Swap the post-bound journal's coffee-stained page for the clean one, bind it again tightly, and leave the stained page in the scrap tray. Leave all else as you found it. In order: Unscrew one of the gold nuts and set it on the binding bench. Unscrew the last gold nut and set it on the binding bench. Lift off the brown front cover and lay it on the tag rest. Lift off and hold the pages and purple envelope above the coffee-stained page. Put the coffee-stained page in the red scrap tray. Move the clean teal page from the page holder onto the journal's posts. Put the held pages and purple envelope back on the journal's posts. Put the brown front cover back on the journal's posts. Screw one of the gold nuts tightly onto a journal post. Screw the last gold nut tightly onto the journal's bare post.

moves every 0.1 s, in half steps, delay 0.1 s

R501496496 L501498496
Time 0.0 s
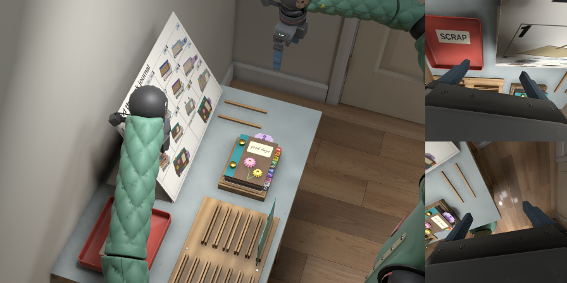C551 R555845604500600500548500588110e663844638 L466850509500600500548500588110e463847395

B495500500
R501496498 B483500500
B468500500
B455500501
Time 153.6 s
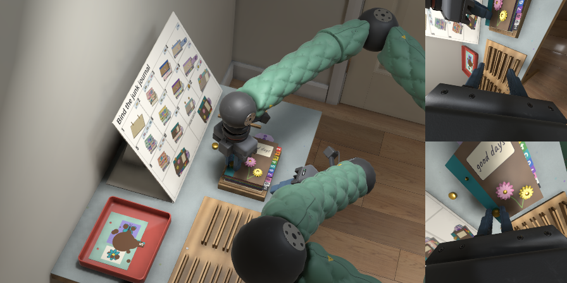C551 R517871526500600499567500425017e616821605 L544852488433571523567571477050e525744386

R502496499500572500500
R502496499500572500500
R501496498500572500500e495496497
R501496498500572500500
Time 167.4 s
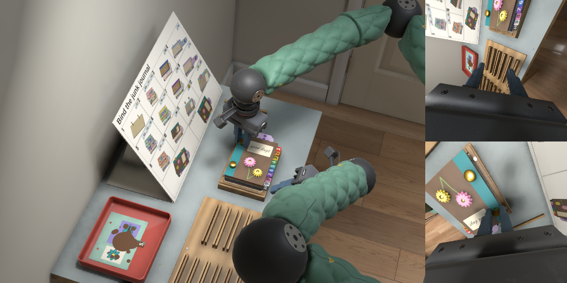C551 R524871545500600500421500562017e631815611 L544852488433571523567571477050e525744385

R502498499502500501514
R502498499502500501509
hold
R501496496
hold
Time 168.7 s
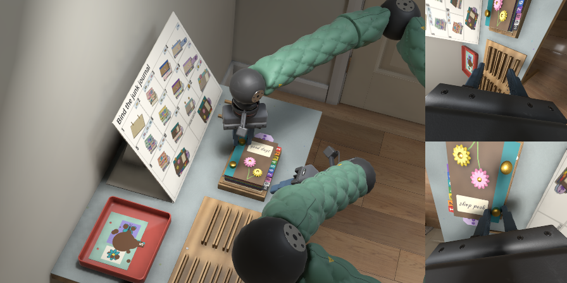C551 R524871545500600500404500471026e631818612 L544852488433571523567571477050e525744385

R501496498500390500500e492510498
R501498496500390500500
R502496499502392501500
R502498499502390501500
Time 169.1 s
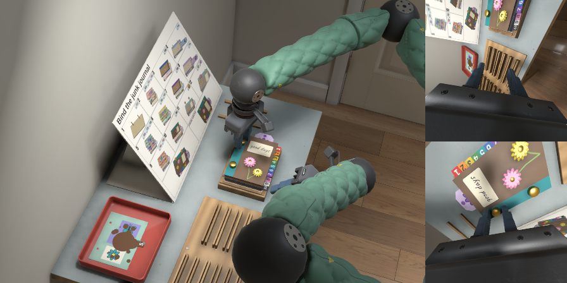C551 R524871545500600500457500410026e630820612 L544852488433571523567571477050e525744385

R501496498500390500500e490514497
R501496498500390500500
R501498496500390500500
R501498496500392500500e492514498
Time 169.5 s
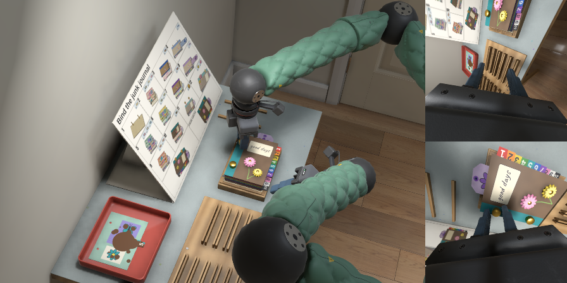C551 R524871545500600500528500404026e630822612 L544852488433571523567571477050e525744386

R501496498500392500500
R501496498500390500500
R501498498500392500500e494510498
R501498498500392500500
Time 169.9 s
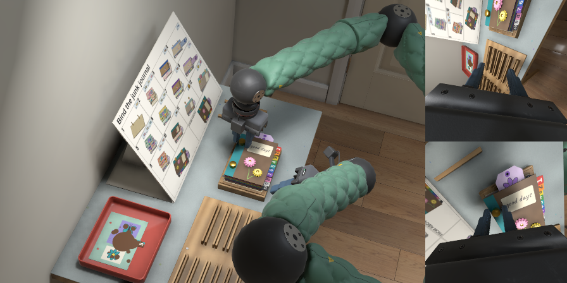C551 R524871545500600500590500456026e630824612 L544852488433571523567571477050e525744386

R501496496500392500500
R501496496500392500500
R501498498500392500500e494508498
R501498498502390501500
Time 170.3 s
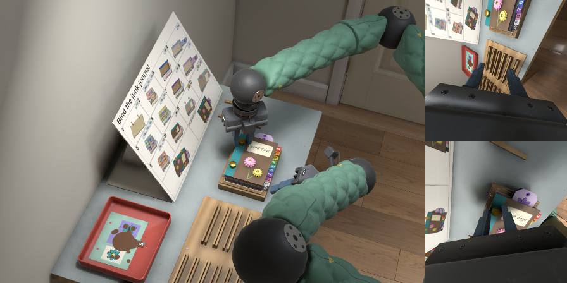C551 R524871545500600500589500546026e630826612 L544852488433571523567571477050e525744385

R501496498502390501500
R501496496500392500500
R501496498500392500500
R501498498502390501500e494510498
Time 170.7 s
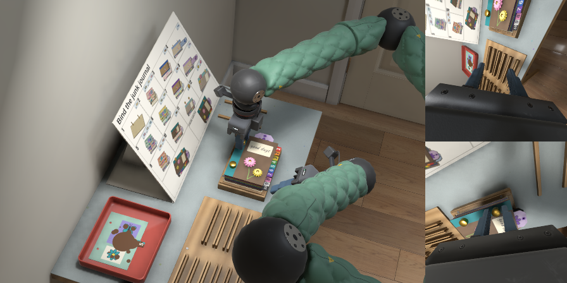C551 R524871545500600500536500593026e630827612 L544852488433571523567571477050e525744386

R501498498502390499500
R501496496501414498500
R501498496500460500500
hold
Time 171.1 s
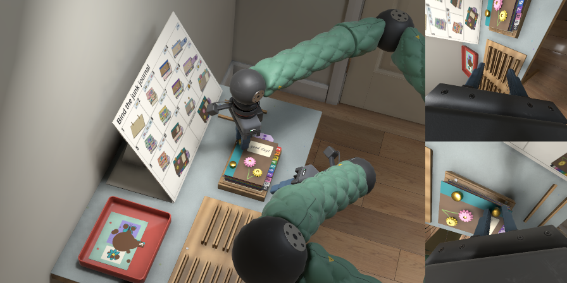C551 R524871545500600500462500593026e629829612 L544852488433571523567571477050e525744386

R501496498500500500500
R501496498500500500474
hold
hold
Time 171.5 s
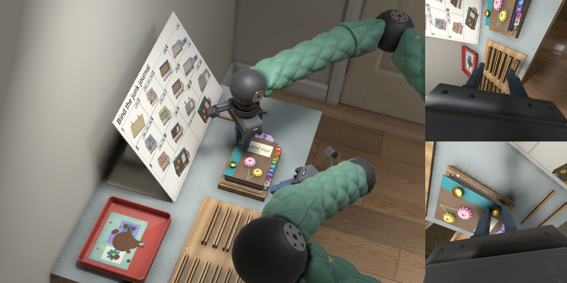C551 R524871545500600500458500591017e629829612 L544852488433571523567571477050e525744386

hold
R501496496500526500500
R501496496500570500500e493494496
R501496496500598500500
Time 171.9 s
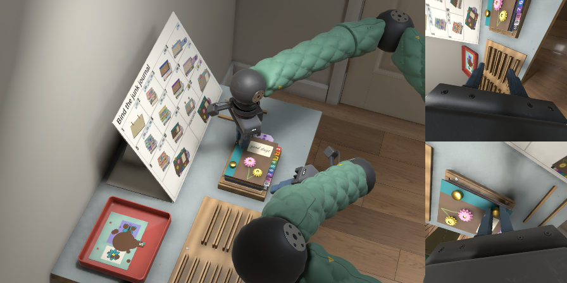C551 R524871545500600500472500596017e629829612 L544852488433571523567571477050e525744386

R501496498500608500500
R502496499500610500500
R502496499500608500500e498498499
R501496498500608500500
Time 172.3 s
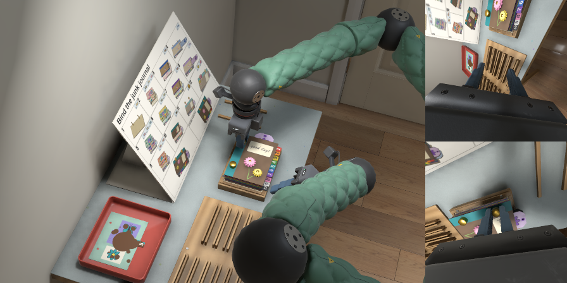C551 R524871545500600500550500587017e630827612 L544852488433571523567571477050e525745385

R501496498500610500500
R501496498500610500500e493494496
R501496498500612500500
R501496498500610500500
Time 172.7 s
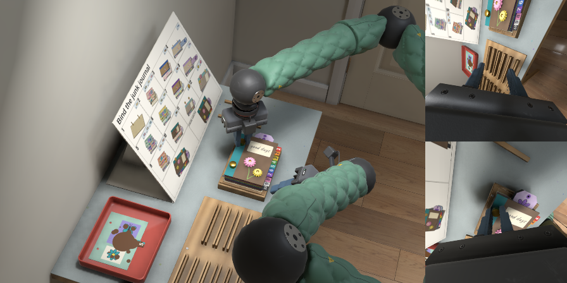C551 R524871545500600500598500521017e630825612 L544852488433571523567571477050e525744385

R501496498500610500500
R501496498500608500500e493492496
R501496498500610500500
R502496499502610501500
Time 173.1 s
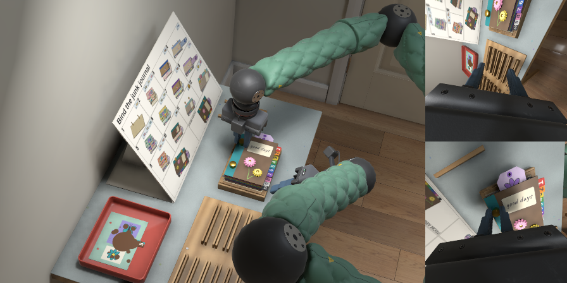C551 R524871545500600500581500442017e630824612 L544852488433571523567571477050e525744385

R502496499502608501500
R503496497500610500500e493496496
R501496496500610500500
R501496498500610500500
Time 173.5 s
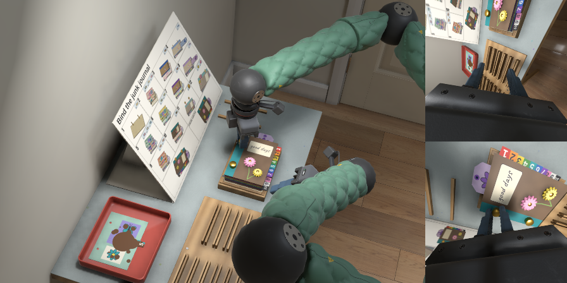C551 R524871545500600500501500400017e630821612 L544852488433571523567571477050e525744386

R501496498500608500500e493494496
R501496498500608500500
R501496498500608500500
R501496498500610500500e495492497
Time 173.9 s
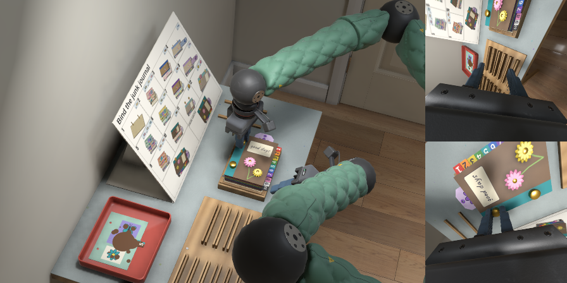C551 R524871545500600500435500424017e631820612 L544852488433571523567571477050e525744385

R501496498500608500500
R501496498500610500500
R501496498500610500500
R501496498500608500500e493492496
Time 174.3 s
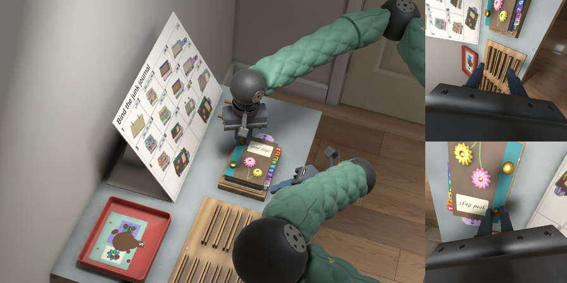C551 R524871545500600500400500507017e631817612 L544852488433571523567571477050e525745385

R501496498500610500500
R501496498500584500500
R503496497500540500500
hold
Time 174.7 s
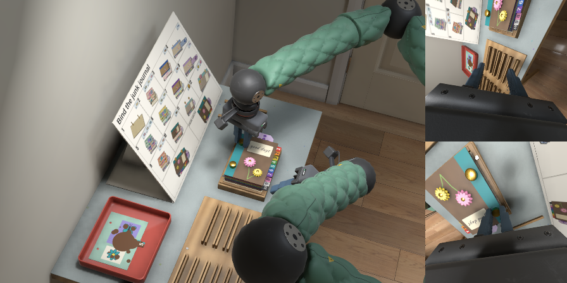C551 R524871545500600500421500561017e631816612 L544852488433571523567571477050e525744386

R501496498
hold
R501496498500500500514
R501496498500500500509
hold
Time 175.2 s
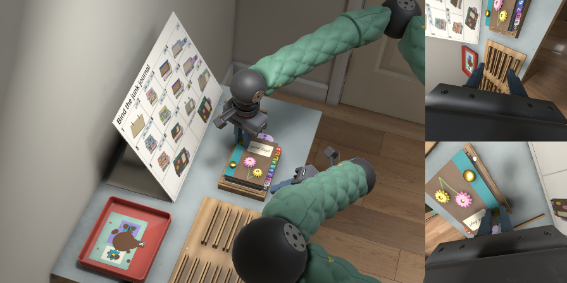C551 R524871545500600500422500562029e631816612 L544852488433571523567571477050e525744386

hold
R501498496500474500500
R501498496500430500500e492508498
R501498498502400501500
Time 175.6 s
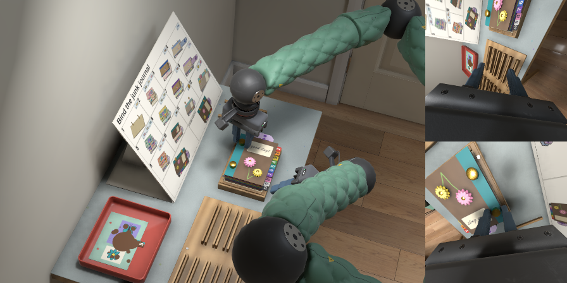C551 R524871545500600500409500541026e631816612 L544852488433571523567571477050e525744386

R501496498502392501500
R503496497500390500500
R501496496500390500500e490514497
R501496498500390500500
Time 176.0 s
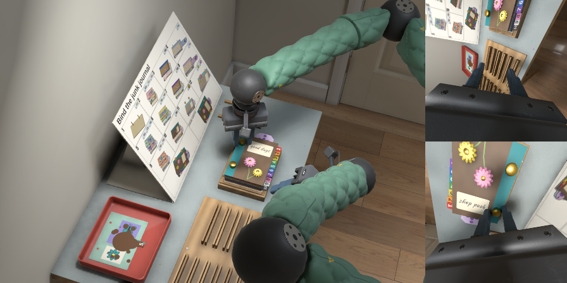C551 R524871545500600500408500461026e631818612 L544852488433571523567571477050e525744385

R501498498500392500500
R501498498500390500500e490514497
R501498498502390501500
R501496496502390501500
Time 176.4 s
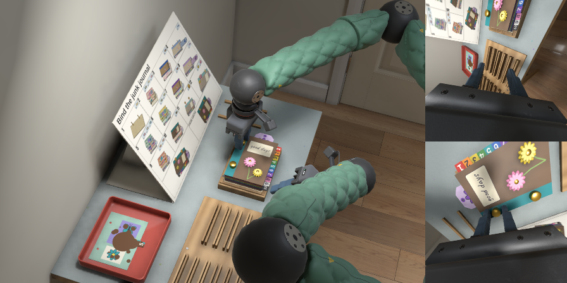C551 R524871545500600500466500406026e630820612 L544852488433571523567571477050e525744385

R501496496500388500500
R501496498500390500500e492512498
R502498499500390500500
R502496499500392500500
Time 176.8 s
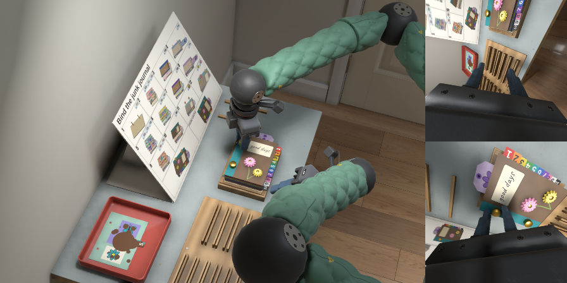C551 R524871545500600500548500412026e630823612 L544852488433571523567571477050e525744386

R501498498500392500500e492514498
R501498498500392500500
R501496496500392500500
R501496496500388500500e494508498
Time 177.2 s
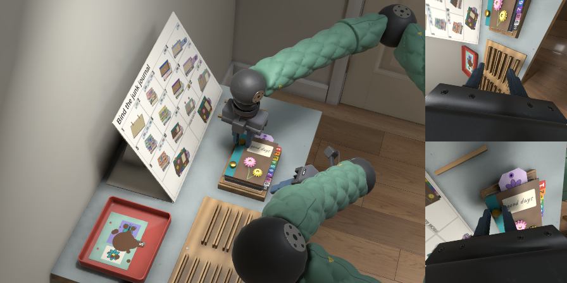C551 R524871545500600500594500465026e630824612 L544852488433571523567571477050e525744386

R501498498500392500500
R501496498500392500500
R501498498500390500500
R501498498502392501500e494510498
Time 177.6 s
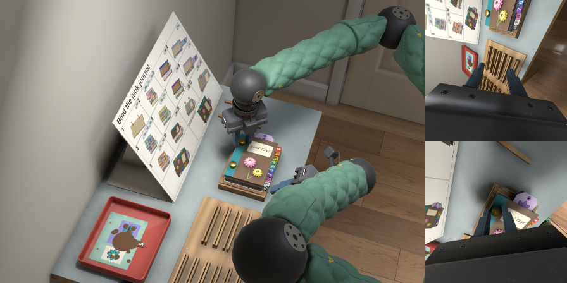C551 R524871545500600500583500556026e630826612 L544852488433571523567571477050e525744386

R501496498502392501500
R501494496500390500500
R501496496501394498500
R501498498500392500500e494510498
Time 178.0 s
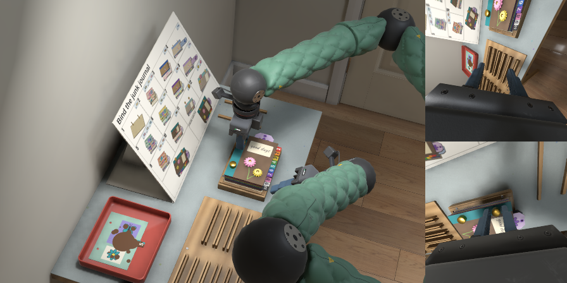C551 R524871545500600500517500599026e629828612 L544852488433571523567571477050e525744385

R501498498500390500500
R501498498502414501500
R501498496502460501500
R501496496500490500500
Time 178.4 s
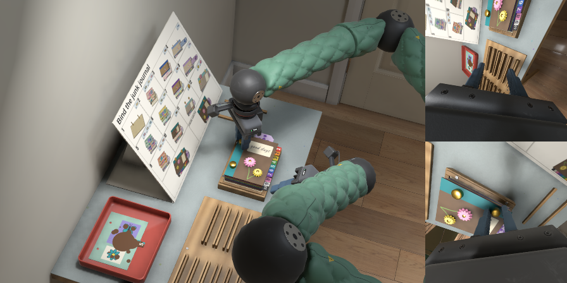C551 R524871545500600500459500591026e629829612 L544852488433571523567571477050e525744386

hold
R501496498500500500474
hold
hold
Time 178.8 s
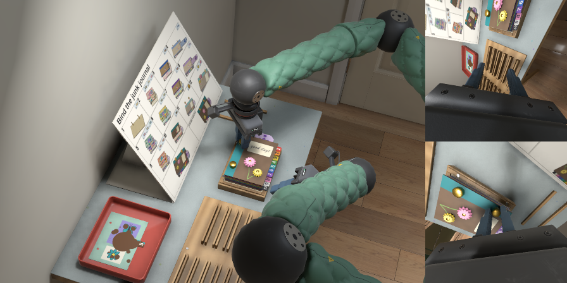C551 R524871545500600500457500591017e629829612 L544852488433571523567571477050e525744386

hold
R501496498500526500500
R501498498500570500500e493494496
R501498498500600500500
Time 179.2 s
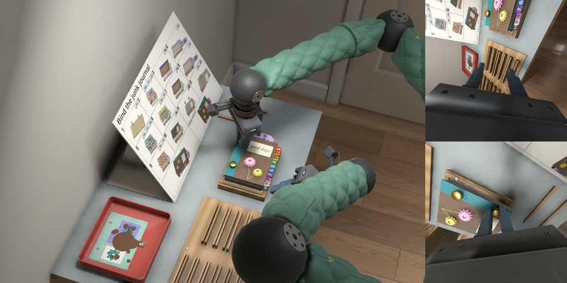C551 R524871545500600500471500596017e629829612 L544852488433571523567571477050e525744386

R501498498500608500500
R501498498500608500500
R501498498500610500500e493496496
R501498498500610500500
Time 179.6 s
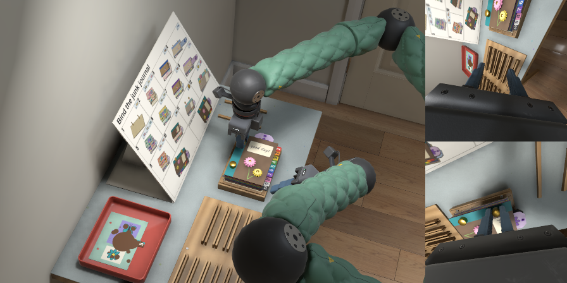C551 R524871545500600500550500587017e630827612 L544852488433571523567571477050e525744385

R501496498500612500500
R501496498500608500500
R503498497500608500500e493496496
R503498497500612500500
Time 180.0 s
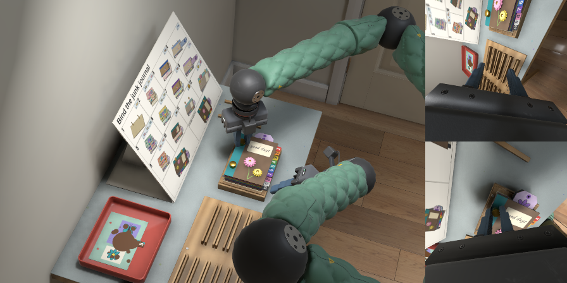C551 R524871545500600500599500511017e630825612 L544852488433571523567571477050e525745385

R501498496500608500500
R501498498500610500500e496498499
R501498498500610500500
R501498498500610500500
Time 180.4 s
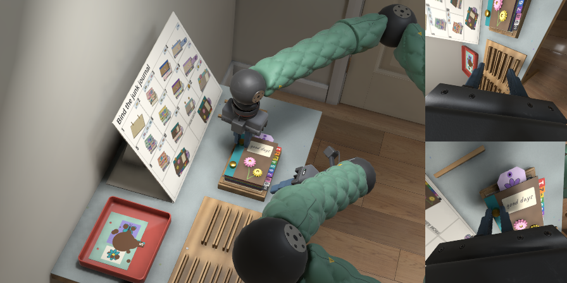C551 R524871545500600500581500442017e630824612 L544852488433571523567571477050e525744385

R501496498500608500500e493496496
R501496496500610500500
R501498498500608500500
R501498498500610500500e493494496
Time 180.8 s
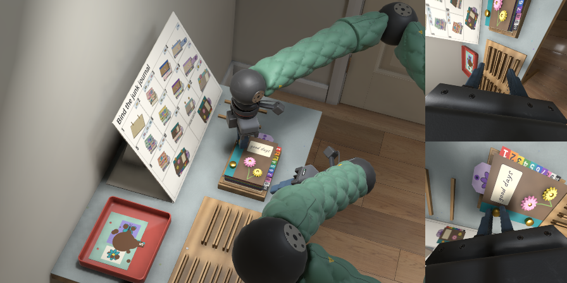C551 R524871545500600500512500401017e630822612 L544852488433571523567571477050e525744385

R501496498500608500500
R501496498500608500500
R501498498500610500500
R501498498500610500500e495492497
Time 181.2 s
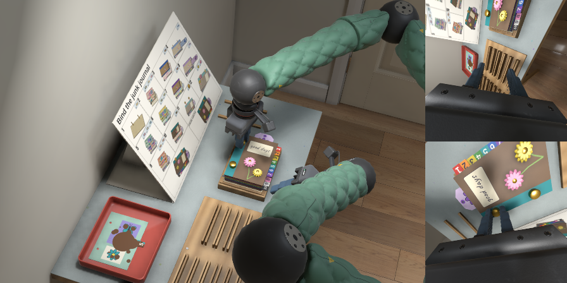C551 R524871545500600500435500424017e630820612 L544852488433571523567571477050e525744385

R501496498500608500500
R502496499500608500500
R502498499500610500500
R501498496500612500500e493490496
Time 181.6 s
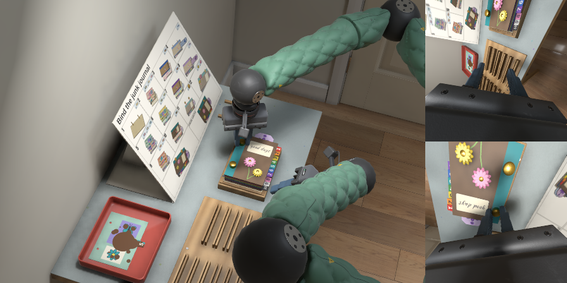C551 R524871545500600500400500507017e631818612 L544852488433571523567571477050e525745385

R501496496500610500500
R501496498500584500500
R501496498500540500500
hold
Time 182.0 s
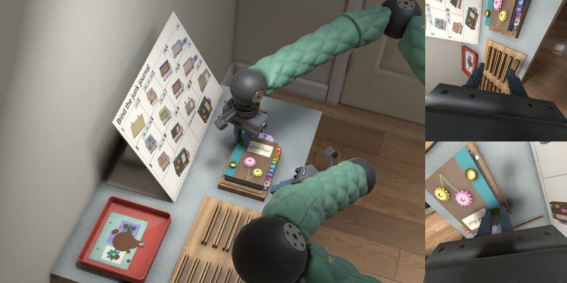C551 R524871545500600500421500561017e631816612 L544852488433571523567571477050e525744386

hold
R501496498500500500514
R501496498500500500509
hold
hold
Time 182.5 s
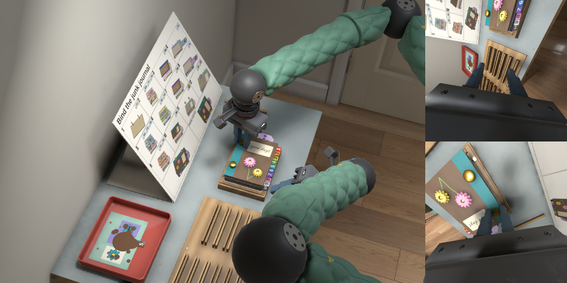C551 R524871545500600500422500562029e631816612 L544852488433571523567571477050e525744386

R503498497
hold
R501498498500492500500
R501496498500456500500
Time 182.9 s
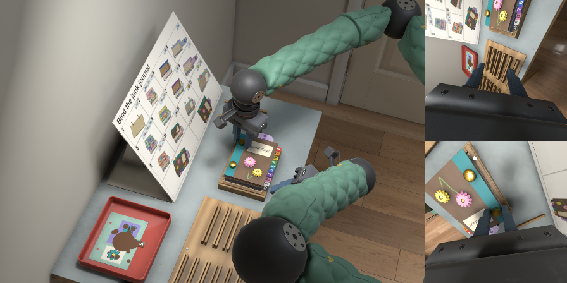C551 R524871545500600500421500561026e631816612 L544852488433571523567571477050e525744386

R501496496500420500500
R501498498502402501500e492510498
R501498498502400501500
R501496496500398500500
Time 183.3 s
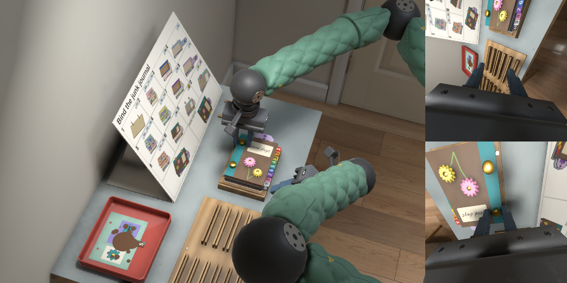C551 R524871545500600500400500506026e631817612 L544852488433571523567571477050e525744385

R501496496500402500500
R501496498500402500500e492510498
R501498498500400500500
R501498498500398500500
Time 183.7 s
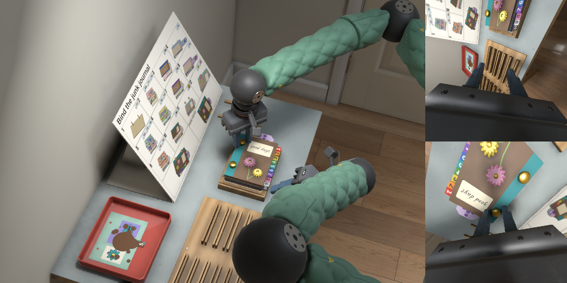C551 R524871545500600500423500436026e631819612 L544852488433571523567571477050e525744385

R502498499502398501500
R501496498502402501500e492510498
R501496496500398500500
R501496496500400500500
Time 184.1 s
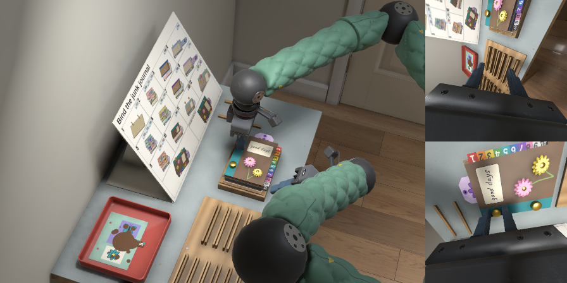C551 R524871545500600500480500402026e630821612 L544852488433571523567571477050e525744385

R501498498500400500500
R501498498500400500500e492512498
R501496498500400500500
R501496498500400500500
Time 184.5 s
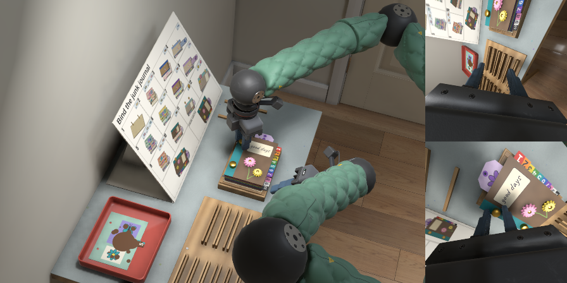C551 R524871545500600500561500421026e630823612 L544852488433571523567571477050e525744386

R501498498500406500500e494510498
R501496496500442500500
hold
hold
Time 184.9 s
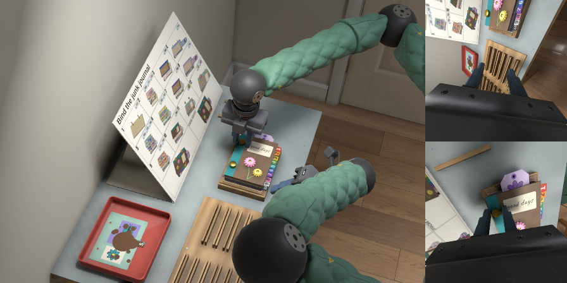C551 R524871545500600500593500463026e630824612 L544852488433571523567571477050e525744385

R501498498500500500474
hold
hold
hold
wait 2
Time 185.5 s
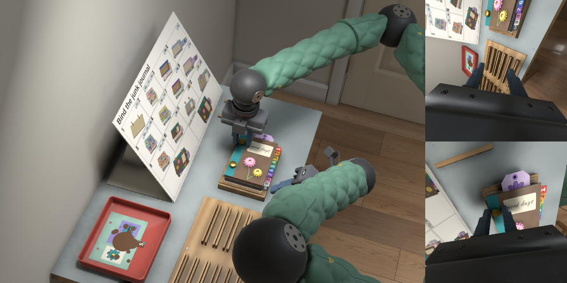C551 R524871545500600500593500464026e630824612 L544852488433571523567571477050e525744385

hold
hold
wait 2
R501496498502530501500
R501496498502560501500
